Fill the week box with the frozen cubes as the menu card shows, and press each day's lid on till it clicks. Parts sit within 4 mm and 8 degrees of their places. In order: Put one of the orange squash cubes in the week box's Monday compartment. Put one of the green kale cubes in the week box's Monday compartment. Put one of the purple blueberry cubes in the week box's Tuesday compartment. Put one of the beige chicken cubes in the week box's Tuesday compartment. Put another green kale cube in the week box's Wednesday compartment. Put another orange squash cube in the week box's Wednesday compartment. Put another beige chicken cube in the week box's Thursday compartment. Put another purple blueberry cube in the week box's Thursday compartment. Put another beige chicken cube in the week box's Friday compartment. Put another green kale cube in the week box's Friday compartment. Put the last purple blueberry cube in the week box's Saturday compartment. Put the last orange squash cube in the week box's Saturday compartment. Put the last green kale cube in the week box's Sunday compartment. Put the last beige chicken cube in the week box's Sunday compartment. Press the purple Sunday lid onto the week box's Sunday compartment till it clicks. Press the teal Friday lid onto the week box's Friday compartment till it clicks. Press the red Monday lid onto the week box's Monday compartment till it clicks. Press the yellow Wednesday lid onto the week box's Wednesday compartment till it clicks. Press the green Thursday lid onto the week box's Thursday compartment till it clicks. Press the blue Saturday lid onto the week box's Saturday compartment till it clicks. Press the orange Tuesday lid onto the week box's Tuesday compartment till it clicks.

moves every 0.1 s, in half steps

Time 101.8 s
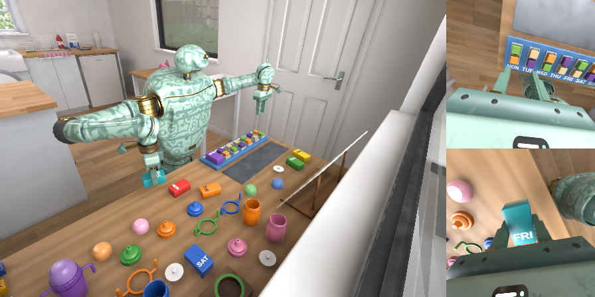C531 R442632411499600499451500587044e370587418 L556610531501600500433501426039e565575600

R575500580501444498500e567470459
R575502580503444499500e583470459
R576500579503444499500
R576500579501444498500
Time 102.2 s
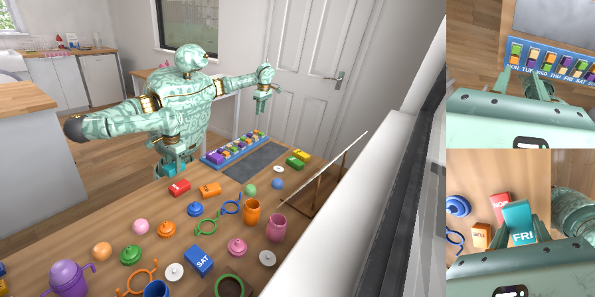C531 R457632428499600500420500559044e388581410 L556610531501600500433501426039e565576600

R575500580501444498500
R575500580501444498500
R576500579501446498500
R576500579503446499500
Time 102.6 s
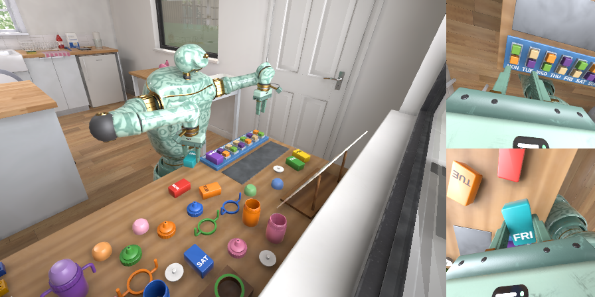C531 R473632445500600499403500522044e413576406 L556610531501600500433501426039e565575600

R576500579503444499500
R578500580501444498500
R577500581501444498500
R575500580501444498500
